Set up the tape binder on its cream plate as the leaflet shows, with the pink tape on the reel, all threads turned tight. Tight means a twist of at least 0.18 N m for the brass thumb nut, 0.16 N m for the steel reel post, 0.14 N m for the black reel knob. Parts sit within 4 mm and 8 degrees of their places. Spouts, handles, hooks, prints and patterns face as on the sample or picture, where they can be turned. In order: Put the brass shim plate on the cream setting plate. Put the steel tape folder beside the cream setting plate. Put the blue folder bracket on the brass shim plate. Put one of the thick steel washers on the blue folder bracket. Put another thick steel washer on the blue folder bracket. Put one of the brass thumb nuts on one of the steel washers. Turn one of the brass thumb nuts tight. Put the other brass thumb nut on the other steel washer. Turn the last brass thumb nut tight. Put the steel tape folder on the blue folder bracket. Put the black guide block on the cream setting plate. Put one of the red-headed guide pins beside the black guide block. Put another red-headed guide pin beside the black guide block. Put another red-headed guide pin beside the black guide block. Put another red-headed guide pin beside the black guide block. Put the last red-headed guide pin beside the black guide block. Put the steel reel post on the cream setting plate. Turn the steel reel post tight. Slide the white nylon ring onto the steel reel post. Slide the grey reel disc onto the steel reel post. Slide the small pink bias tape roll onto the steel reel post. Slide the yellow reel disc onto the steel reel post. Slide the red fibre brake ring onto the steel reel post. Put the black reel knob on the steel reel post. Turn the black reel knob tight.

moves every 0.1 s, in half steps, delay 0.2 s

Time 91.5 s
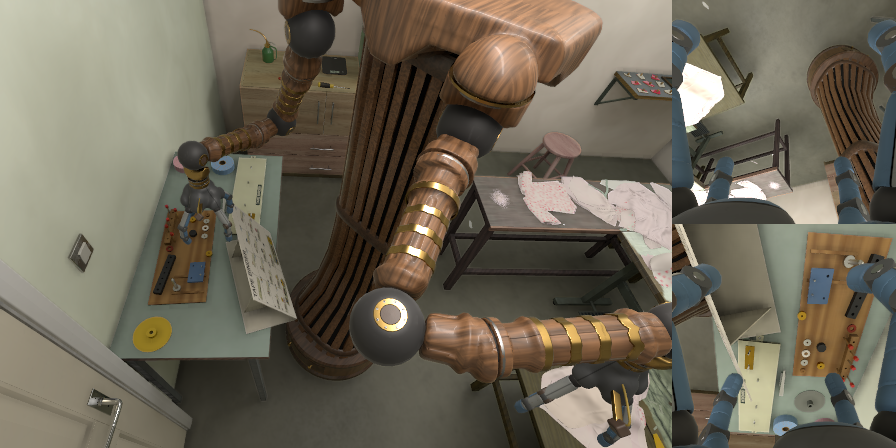C552 R418753436501599489419507558160t500410679i590500679m500589679r411500679e470712529 L631684296500600500409500459195t500610679i610500679m500390679r390500679e529625301

R602496518e512480544
R603506517502496496500e510478543
R603516517502496496500e508478539
R600528518503496499500e507478537
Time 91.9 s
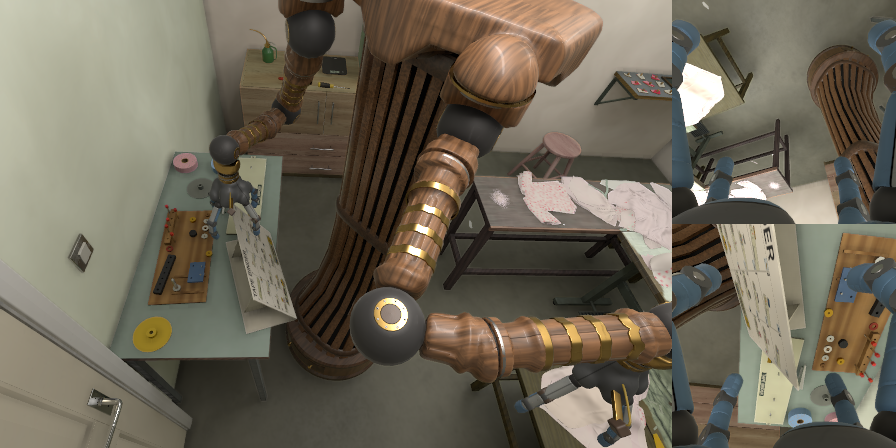C552 R440749440500600491417505556160t500410679i590500679m500589679r411500679e474708541 L631684296500600500409500459195t500610679i610500679m500390679r390500679e528625301

R596538518503496499500e504480533
R592548516501494498500e502482528
R586558515501494498500e501486521
R575568514503496499500e501490512
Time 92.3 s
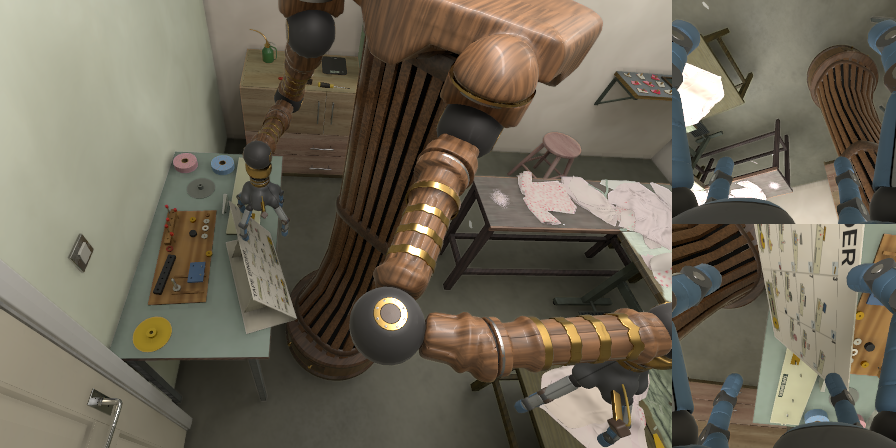C552 R460753443500600493416504554160t500410679i590500679m500589679r411500679e475702550 L631684296500600500409500459195t500610679i610500679m500390679r390500679e528625301

R567576513503496499500e501494507
R559584511501496498500e502500501
R551590509501496498500e502504496
R540594508501496498500e503508490
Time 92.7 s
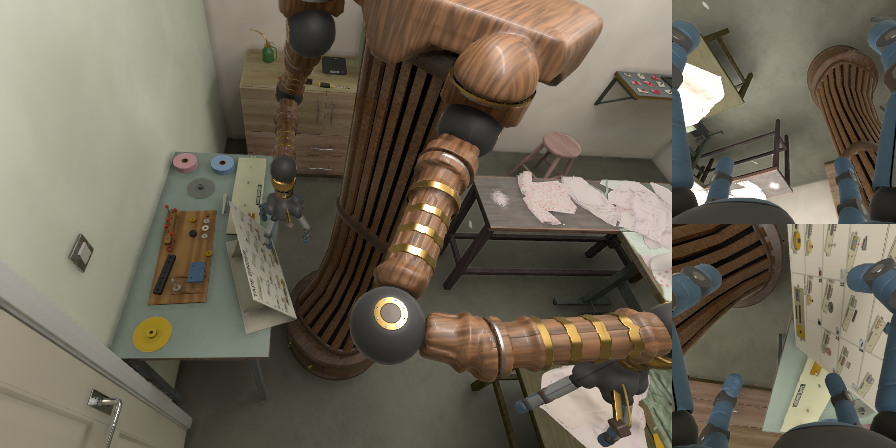C552 R480769445500600495414503551160t500410679i590500679m500589679r411500679e475700553 L631684296500600500409500459195t500610679i610500679m500390679r390500679e528625301

R534596508501496498500e503510486
R525598508500496500500e504514482
R522598506500496500500e504516478
R515600505500496500500e504518473
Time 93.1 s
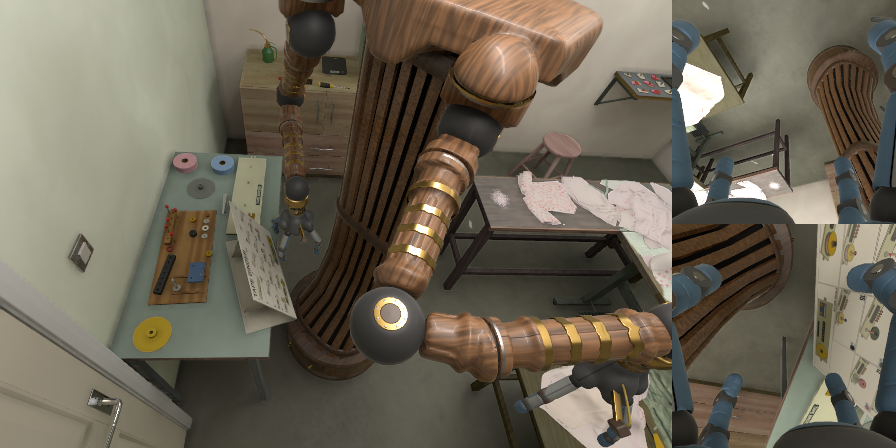C552 R488788447501600497413502548160t500410679i590500679m500589679r411500679e476702551 L631684296500600500409500459195t500610679i610500679m500390679r390500679e528625301

R511598505500496500500e504518469
R507586503500496500500e503518470
R503570504502496501500e504516473
R501550503502496501500e502514479
